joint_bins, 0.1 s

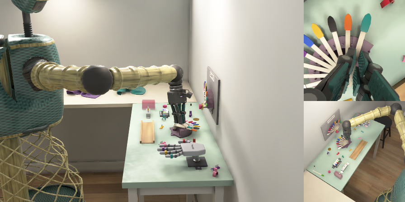R joints 116 72 58 107 -94 -85 107, 684 -525 77, 5 -17 -98, -96 -28 0, 8. Torso joints 555. Camera -7 -1924 677, 35 89 -31, 93 -37 -2

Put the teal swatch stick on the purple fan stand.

128 128 128 127 128 129 128 12 128
